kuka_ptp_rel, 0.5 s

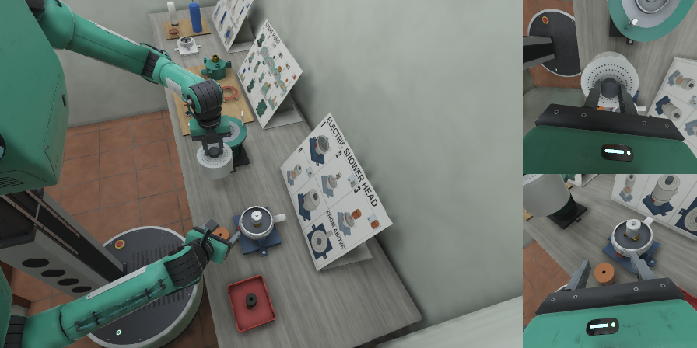R joints -19 16 -5 117 50 -56 132, 435 -165 126, 52 61 -60, 76 -65 0, 76. L joints 40 24 -61 113 -131 108 156, 455 63 223, 0 -1 -100, 100 -8 0, 33. Torso joints 844. Base. Camera 423 -547 915, 18 57 -81, 96 -26 3

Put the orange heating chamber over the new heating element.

R: PTP_REL {A1 -4.86, A2 -0.14, A3 -0.58, A4 -4.60, A5 2.57, A6 6.55, A7 -7.44}
L: PTP_REL {A1 0.01, A2 -0.01, A3 0.00, A4 -0.08, A5 0.01, A6 -0.03, A7 -0.04}
L: GRIP(0.0)
